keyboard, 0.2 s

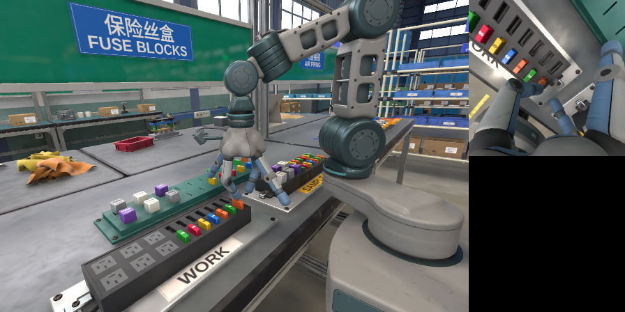R 12 241 510, -1 100 0, 68 1 73, 24, tips 0 -22 157, 120 0 142, 0 21 158, -117 0 144. Base. Camera 326, -1 29 96, 100 4 0

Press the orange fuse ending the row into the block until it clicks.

> f8 index 1 0 -1 ring -4 0 -3
